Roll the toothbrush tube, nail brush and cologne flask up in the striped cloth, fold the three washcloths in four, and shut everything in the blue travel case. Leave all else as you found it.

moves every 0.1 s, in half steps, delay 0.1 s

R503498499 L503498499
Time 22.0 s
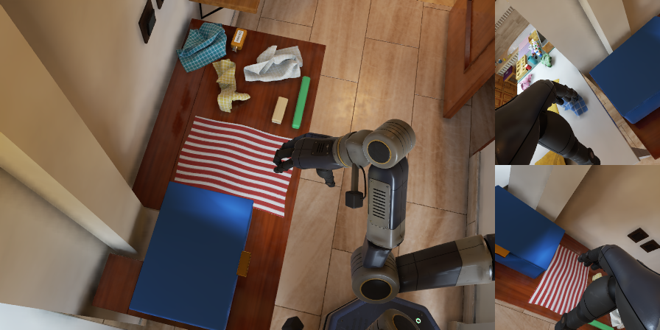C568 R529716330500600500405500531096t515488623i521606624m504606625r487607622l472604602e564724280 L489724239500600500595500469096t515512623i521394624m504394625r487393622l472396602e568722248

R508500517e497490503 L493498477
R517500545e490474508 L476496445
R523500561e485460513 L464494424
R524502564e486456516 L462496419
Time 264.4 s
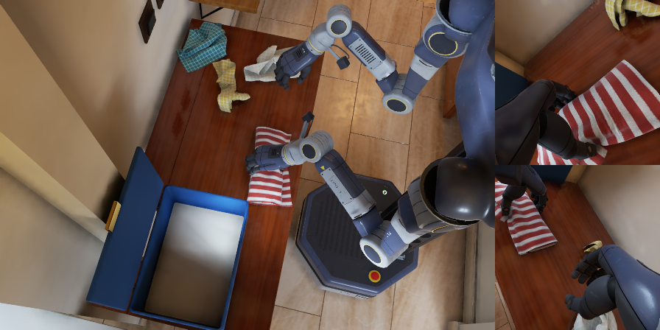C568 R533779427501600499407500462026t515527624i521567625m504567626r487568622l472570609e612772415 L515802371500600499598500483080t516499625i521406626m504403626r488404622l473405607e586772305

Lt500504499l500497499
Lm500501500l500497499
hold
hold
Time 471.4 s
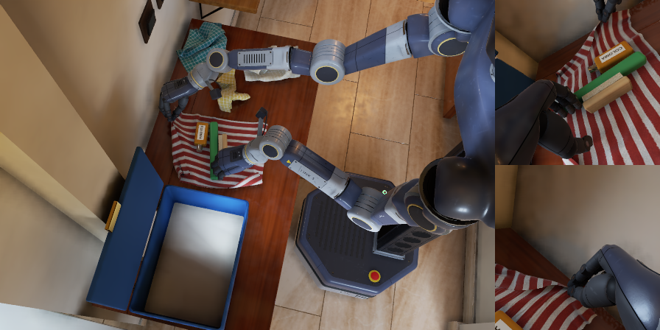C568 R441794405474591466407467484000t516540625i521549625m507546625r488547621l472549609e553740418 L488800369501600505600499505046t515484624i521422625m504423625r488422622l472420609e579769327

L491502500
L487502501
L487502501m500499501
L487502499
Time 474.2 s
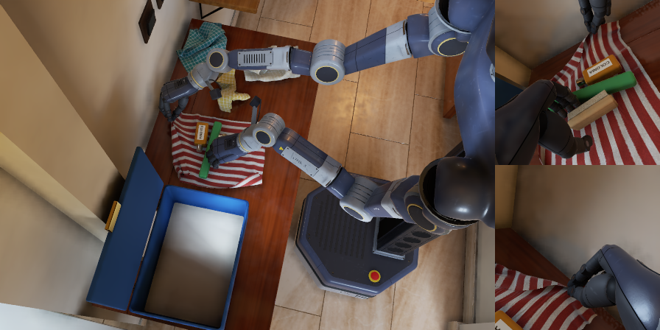C568 R441794405474591466407467484000t516540625i521549625m507546625r488547621l472549609e553740418 L484800378501600505600499505043t515482624i521424626m504425626r488425622l472423609e574767333

Lt500496500i500506500m500506500r500506500l500506500
Lt500496500i500505500m500506500r500506500l500505500
Lt500496500i500506500m500506500r500506500l500505500
Lt500496500i500506500m500506500r500506500l500505500
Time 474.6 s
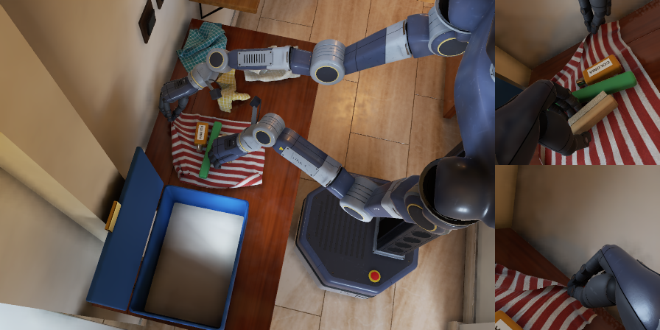C568 R441794405474591466407467484000t516540625i521549625m507546625r488547621l472549609e553740418 L484800378501600505600499505030t515477624i521431626m504432626r488432622l472430609e574767333

Lt500496500i500506500m500506500r500506500l500505500
Lt500495500i500504500m500506500r500506500l500505500
Lt500500499i500500499m500506500r500506500l500505500
Lt500495499i500504499m500501499l500506500
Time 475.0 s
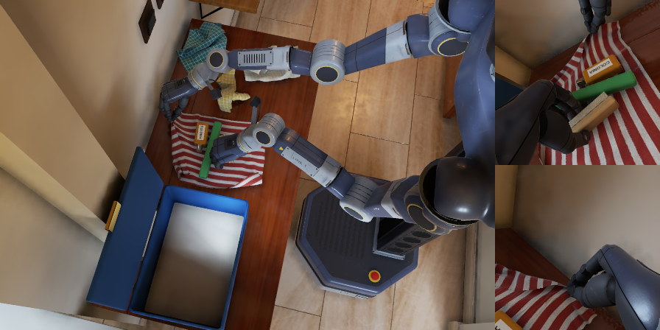C568 R441794405474591466407467484000t516540625i521549625m507546625r488547621l472549609e553740418 L484800378501600505600499505023t515475625i521435626m504438626r488439622l472436609e574767333

Lt501488497i500507498m500502498
Lt501481495i500510497m501503497
Lt501481495i500510497m501505498
Lr500501500
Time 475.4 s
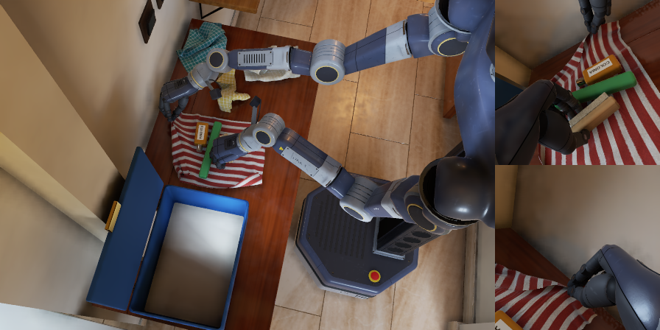C568 R441794405474591466407467484000t516540625i521549625m507546625r488547621l472549609e553740418 L484800378501600505600499505021t515473624i521436625m504438625r488443622l472441609e574767333

hold
Lt502483495m500507497
Li499511497
hold
hold
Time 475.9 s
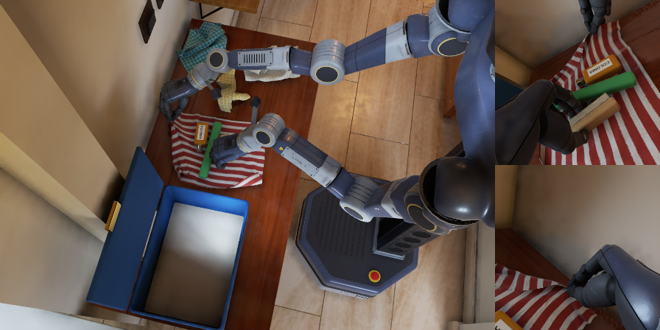C568 R441794405474591466407467484000t516540625i521549625m507546625r488547621l472549609e553740418 L484800378501600505600499505021t515473624i522436625m504438626r488444622l472441609e574767333

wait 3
Lt503483496
hold
hold
L501490498
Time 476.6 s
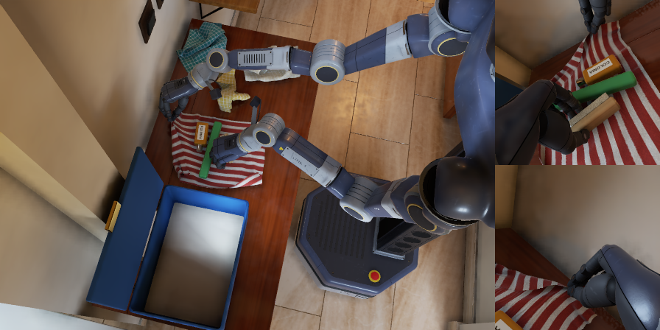C568 R441794405474591466407467484000t516540625i521549625m507546625r488547621l472549609e553740418 L484800378501600505600499505021t515473624i521436626m504438626r488444622l472441609e574767333

L501480498
L503476499
L501476498
L497478497500504500500
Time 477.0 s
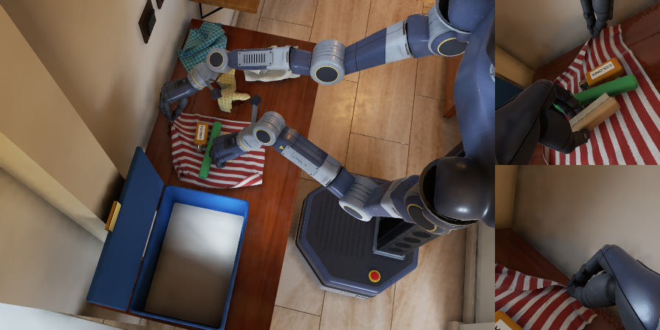C568 R441794405474591466407467484000t516540625i521549625m507546625r488547621l472549609e553740418 L484797377501600505600499505021t515473624i521436626m504438625r488444622l472441609e574767333

L493478492500506500500
L489480491500508500500
L486482487500508500500
L476488480500510500500
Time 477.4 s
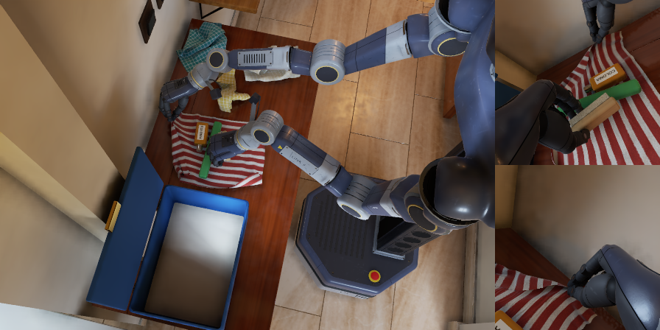C568 R441794405474591466407467484000t516540625i521549625m507546625r488547621l472549609e553740418 L482793376501600505600499501021t515473624i521436626m504438625r488444622l472441609e572766334

L465494475500514500500
L458496472502516501500
L457498469502514501500
L459496470500514500500
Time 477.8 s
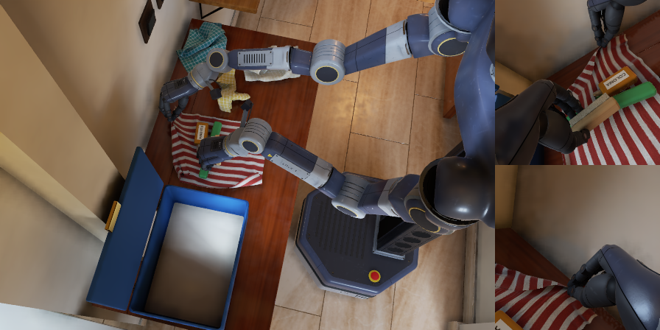C568 R441794405474591466407467484000t516540625i521549625m507546625r488547621l472549609e553740418 L475791371502600505600499491021t515473624i521436626m504438625r488444622l472441609e568764334

L462496472499514502500e473488507
L477496483
L495498496
hold
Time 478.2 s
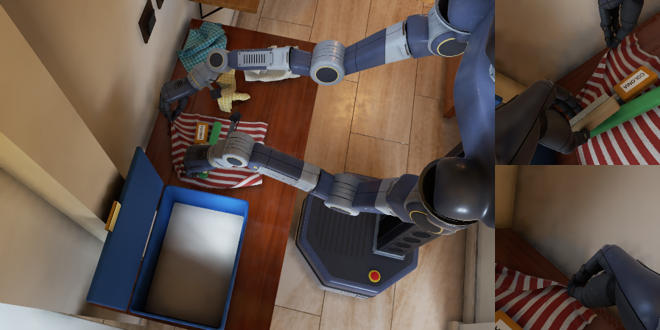C568 R441794405474591466407468484000t516540625i521549625m507546625r488547621l472549609e553740418 L467791366502600505598499482021t515473624i521436626m504438625r488444622l472441609e562762335

hold
L503498499500502500500
L501500498t503483495
L495504498500504500500
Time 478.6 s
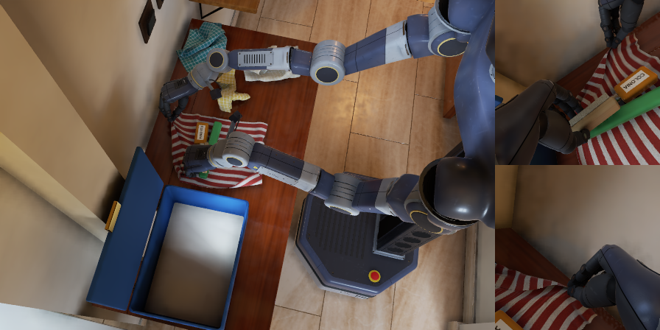C568 R441794405474591466407467484000t516540625i521549625m507546625r488547621l472549609e553740418 L467791366502600505598499482021t515473624i521436626m504438625r488444622l472441609e563763334

L489506495500508500500
L485506493499510502500
L484508493497510501500
L485508493498510499500
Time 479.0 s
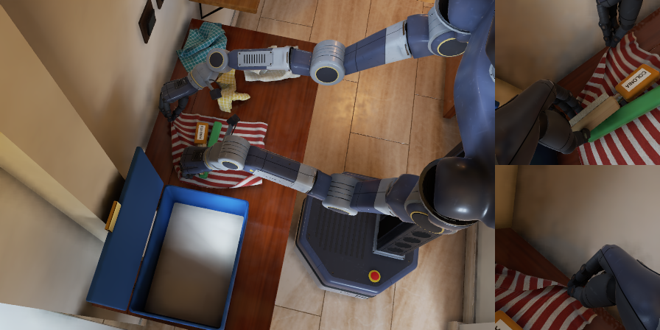C568 R441794405474591466407467484000t516540625i521549625m507546625r488547621l472549609e553740418 L464792365502600504597499476021t516473624i521436626m504438625r488444622l472441609e561762334

L487508494500510500500
L493510497
L499512497
L503512499
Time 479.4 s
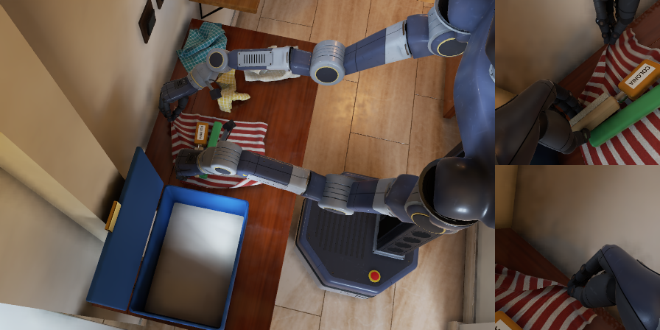C568 R441794405474591466407467484000t516540625i521549625m507546625r488547621l472549609e553740418 L461795364502600504595499470021t516473624i521436626m504438625r488444622l472441609e558761334

L503514499
L505520498
L505522498
hold
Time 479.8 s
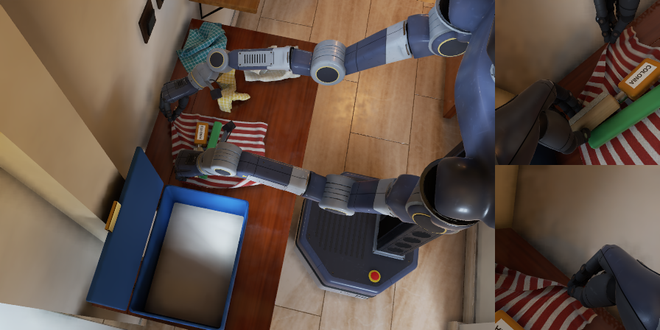C568 R441794405474591466407467484000t516540625i521549625m507546625r488547621l472549609e553740418 L461796364501600504595500470021t517472624i521435626m504438625r488444622l472441609e558761333

hold
hold
L503508497t500484496
L501502498
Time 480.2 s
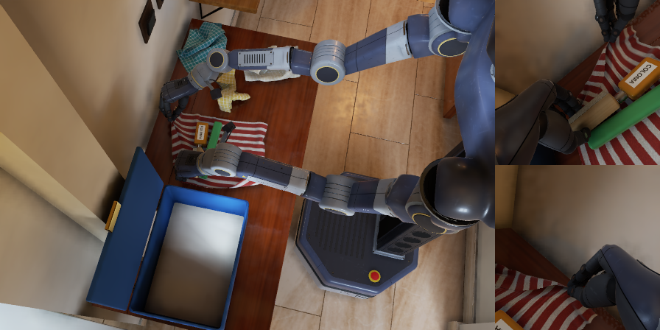C568 R441794405474591466407467484000t516540625i521549625m507546625r488547621l472549609e553740418 L461797364501600504595500470021t517472624i521435626m504437626r488444622l472441609e558761333

L498502499
L497504501
L500506500
L503508499t499484495
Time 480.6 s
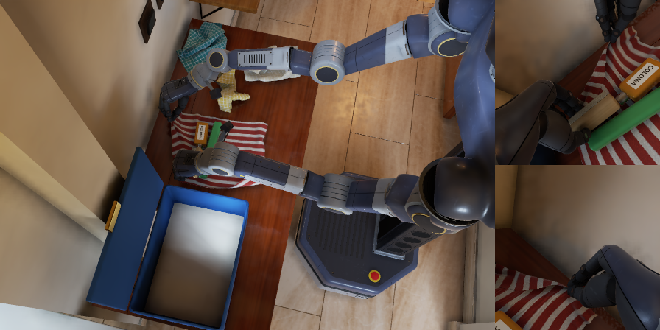C568 R441794405474591466407467484000t516540625i521549625m507546625r488547621l472549609e553740418 L459797365502600504595499470021t517473624i521435626m504438625r488444622l472441609e557760334

L503512499
L503514497
L505514498
L505516498
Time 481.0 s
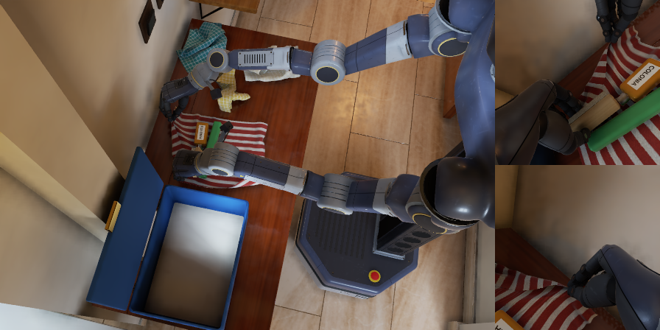C568 R441794405474591466407467484000t516540625i521549625m507546625r488547621l472549609e553740418 L459797365502600504595500470021t517472624i521435626m504437626r488444622l472441609e557760334

hold
hold
hold
hold
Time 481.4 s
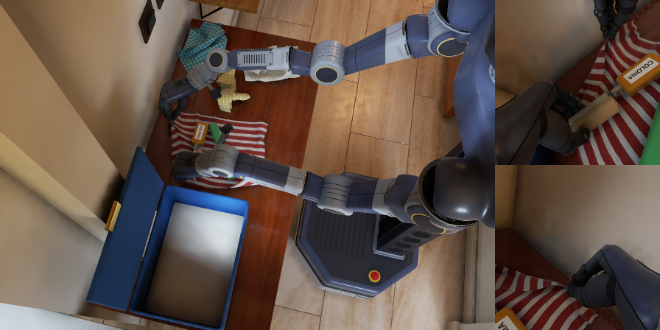C568 R441794405474591466407467484000t516540625i521549625m507546625r488547621l472549609e553740418 L459799364502600503595499470021t516473624i521436626m504437625r488444622l472441609e557760333

hold
hold
L504502500
L506504501
L506504501
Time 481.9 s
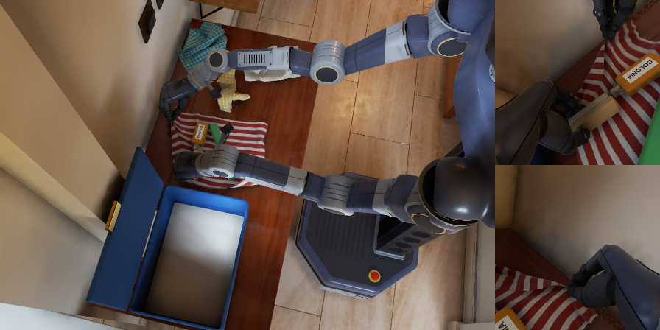C568 R441794405474591466407468484000t516540625i521549625m507546625r488547621l472549609e553740418 L460800364502600503595499470021t516473624i521436626m504437625r488444622l472441609e557761333

L506504501
hold
hold
hold
Lt500492499i500506499m500504499
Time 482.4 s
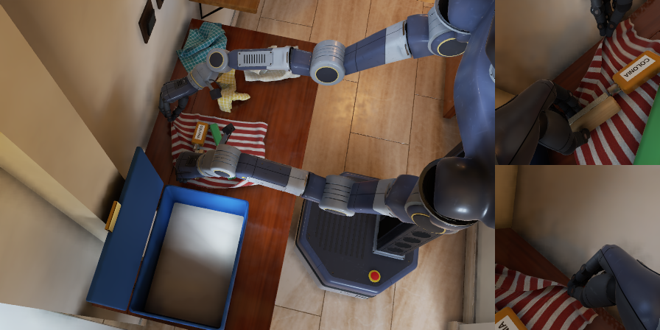C568 R441794405474591466407467484000t516540625i521549625m507546625r488547621l472549609e553740418 L461801365502600503595499470021t516473624i521436626m504437625r488444622l472441609e558761333

Lt500499500i500501500m500501500
Lt500501500i500498500m500498500r500498500l500498500
Lt500502500i500497500m500497500r500497500l500497500
Lt500503500i500496500m500496500r500495500l500495500
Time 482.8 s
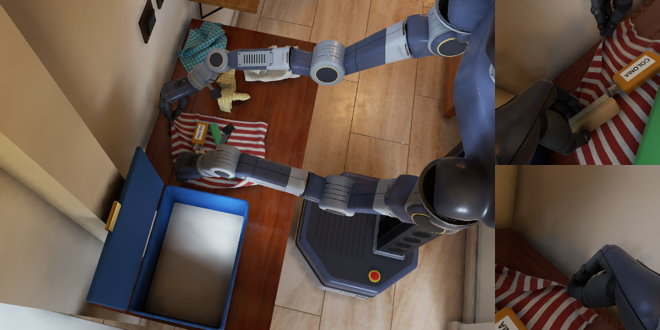C568 R441794405474591466407467484000t516540625i521549625m507546625r488547621l472549609e553740418 L461800365502600503595499470025t516475624i521435626m504436626r488443622l472440609e558761333

Lt500507500i500492500m500491500r500489500l500491500
Lt500505500i500492500m500491500r500484500l499485500
Ll500489500
Ll501493500
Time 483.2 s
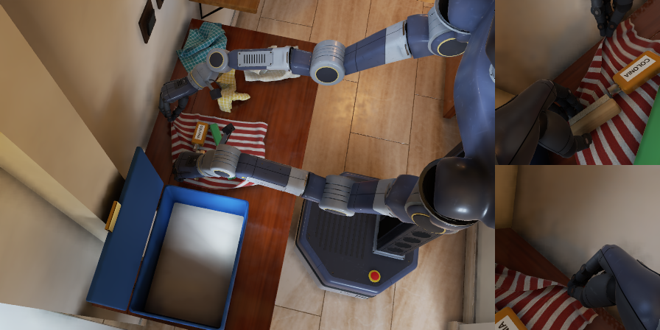C568 R441794405474591466407467484000t516540625i521549625m507546625r488547621l472549609e553740418 L461800365502600503595499470039t515481624i521426626m504427626r488429622l472428609e558761333

hold
hold
Ll500499500
hold
hold
Li500501499
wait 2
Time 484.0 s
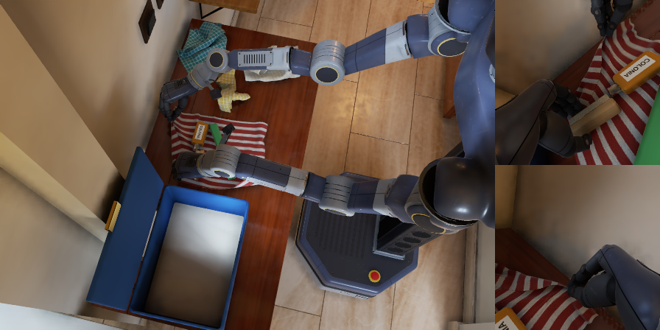C568 R441794405474591466407467484000t516540625i521549625m507546625r488547621l472549609e553740418 L461800365502600503595499470041t515481624i521426625m504426626r488425622l473423609e558761333

hold
L502488501
L502478501
L502476501
L503476499
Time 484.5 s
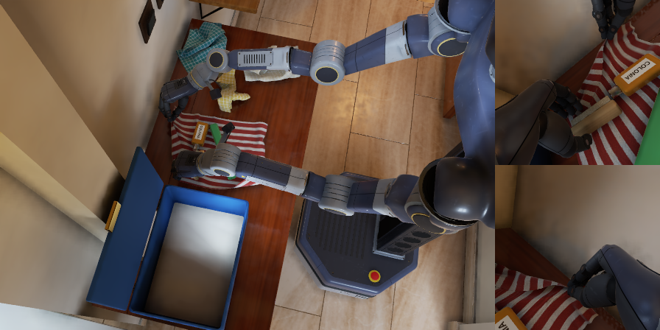C568 R441794405474591466407467484000t516540625i521549625m507546625r488547621l472549609e553740418 L460798365502600504595499470040t515481624i521426625m504426626r488425622l473423609e558761333

L503476499
L504478500
L502486501
hold
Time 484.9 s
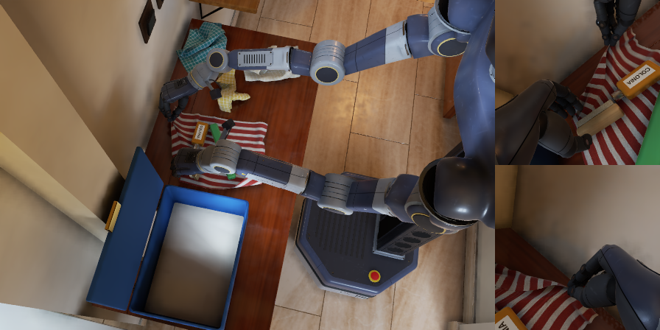C568 R441794405474591466407467484000t516540625i521549625m507546625r488547621l472549609e553740418 L461793365502600504595499470040t515481624i521426625m504426626r488425622l473423609e557760334

L503498499
L503498499
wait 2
L522494505502494510500
L541488512503486517500
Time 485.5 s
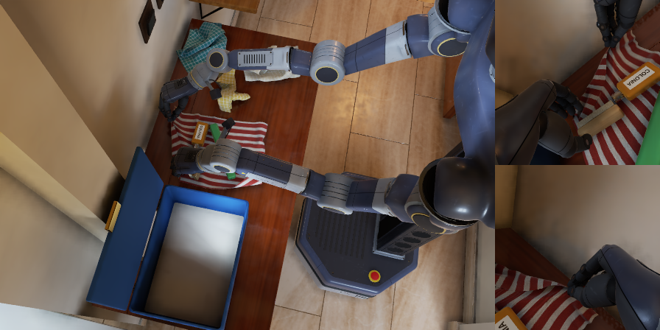C568 R441794405474591466407467484000t516540625i521549625m507546625r488547621l472549609e553740418 L461793365502600503595499470040t515481624i521426625m504426626r488425622l473423609e557760334

L550486516504482520500
L549486518506482520500
L547488517507482519500
L546488514505482518500
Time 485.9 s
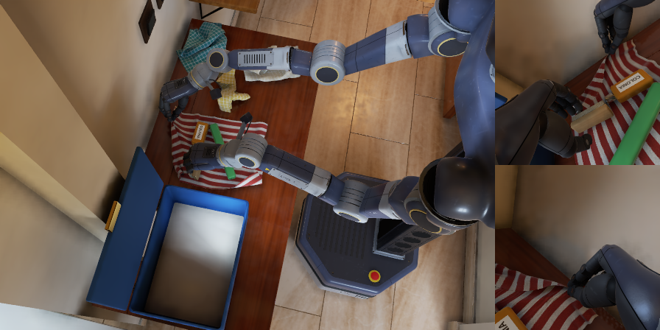C568 R441794405474591466407467484000t516540625i521549625m507546625r488547621l472549609e553740418 L470790368487599506597514482040t515481624i521426625m504426626r488425622l473423609e571767330

L546488514504482520500
L544488515505484518500
L528492511504490511500
hold
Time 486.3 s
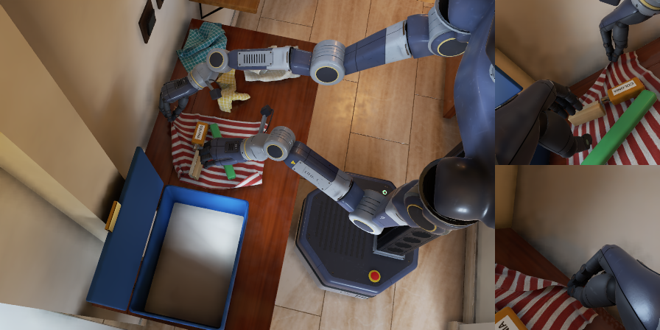C568 R441794405474591466407467484000t516540625i521549625m507546625r488547621l472549609e553740418 L479788372472596508596529496040t515481624i521426625m504426626r488425622l473423609e581770325

hold
hold
hold
hold
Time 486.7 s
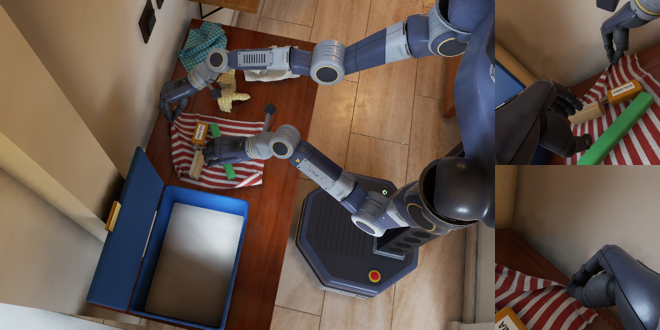C568 R441794405474591466407468484000t516540625i521549625m507546625r488547621l472549609e553740418 L480787372470595508595530498040t515481624i521426625m504426626r488425622l473423609e582771324

L509504509499498506500t500506500i500494500m500494499r500494500l500494500
L513510519501498513500
L516512523501496516500m500495500
L515512524501496516500
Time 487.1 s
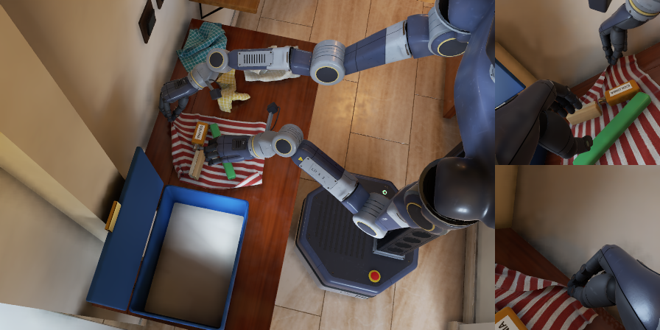C568 R441794405474591466407467484000t516540625i521549625m507546625r488547621l472549609e553740418 L481789374466594508594534499049t515485624i522422625m504421625r488420622l473418609e583771323

L515512524500496515500
L513512519500496515500
L510516511501496513500
L505520502500496509500
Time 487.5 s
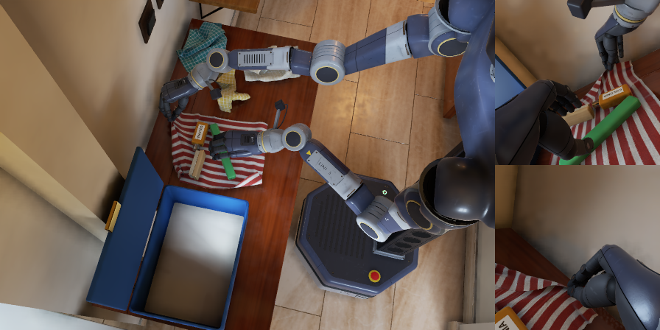C568 R441794405474591466407467484000t516540625i521549625m507546625r488547621l472549609e553740418 L483791379455589507589545502052t515487624i522420625m504419626r488419622l473417609e586772321

L503520497499496508500
L503518497500496509500
L503518499500496509500
L501518498500498509500
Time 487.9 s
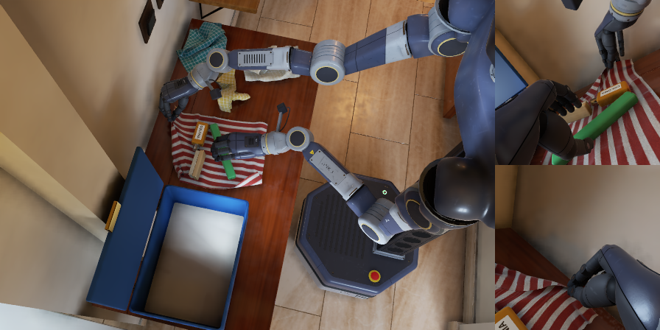C568 R441794405474591466407467484000t516540625i521549625m507546625r488547621l472549609e553740418 L484796379448585505585552505052t515487624i522420625m504419626r488419622l473417609e587772319

L495510498500502504500
L489502495499504502500
L485498493500504500500
L485498493500506500500
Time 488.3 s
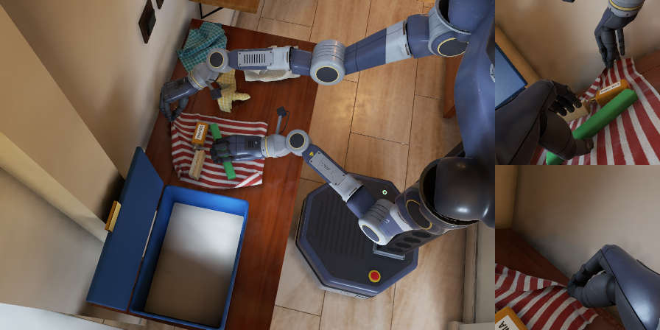C568 R441794405474591466407467484000t516540625i521549625m507546625r488547621l472549609e553740418 L482798379445583505583555504052t515487624i522420625m504419626r488419622l473417609e587772319

L485498495500506500500
L486498496500504500500
L485498493502504501500
L485498493500506500500
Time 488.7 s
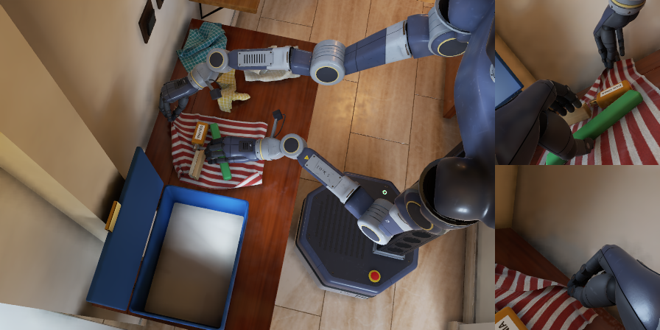C568 R441794405474591466407467484000t516540625i521549625m507546625r488547621l472549609e553740418 L479798378445583507584555501052t515487624i522420625m504419626r488419622l473417609e586772319

L486500496500506500500
L485498495500506500500
L486498496500506500500
L488498501
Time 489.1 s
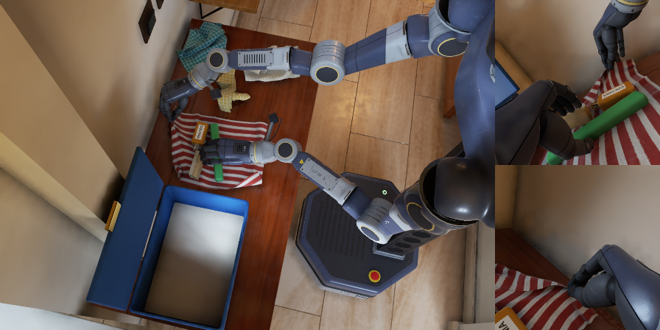C568 R441794405474591466407467484000t516540625i521549625m507546625r488547621l472549609e553740418 L475798377446583510584555497052t515487624i522420625m504419626r488419622l473417609e585772320

L488500501502504501500
L488500501502506501500
L488498501499506502500
L487498501499506502500
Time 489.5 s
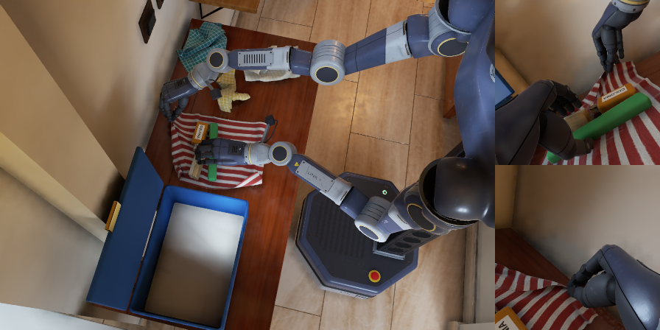C568 R441794405474591466407467484000t516540625i521549625m507546625r488547621l472549609e553740418 L472798378446583513583555494052t515487624i522420625m504419626r488419622l473417609e584771321

L487498501500506500500
L488498501500506500500
L488498501500504500500
L489498500500504500500
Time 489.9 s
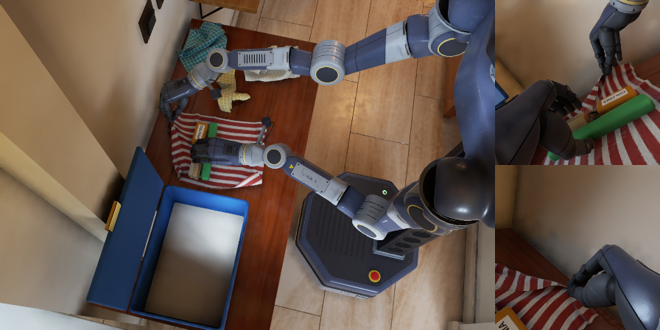C568 R441794405474591466407467484000t516540625i521549625m507546625r488547621l472549609e553740418 L469798378446583515583555490052t515487624i522420625m504419626r488419622l473417609e582771322

L493498501
hold
L503498499
hold
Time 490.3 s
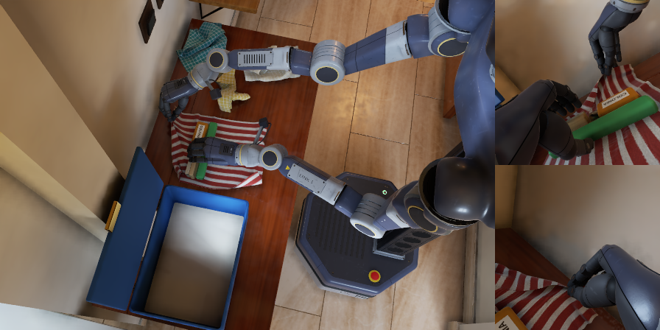C568 R441794405474591466407467484000t516540625i521549625m507546625r488547621l472549609e553740418 L467798379447583516583555489053t515487624i522420625m504419626r488419622l473417609e581771323

hold
hold
L503500499
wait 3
L504486500500500496500t500493500i499505500m500505500r500505500l500505500
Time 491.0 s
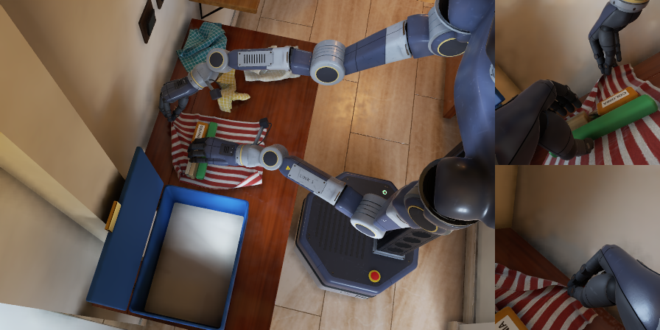C568 R441794405474591466407467484000t516540625i521549625m507546625r488547621l472549609e553740418 L467798379447583516583555489053t515487624i522420625m504419626r488419622l473417609e581771323

L507472499499502493500
L510468498499502493500m500505500r500505500
L507470499498502490500t500493499i500503500m500502499l500502500
L496476505500504491500t500499500i500501500m500501500
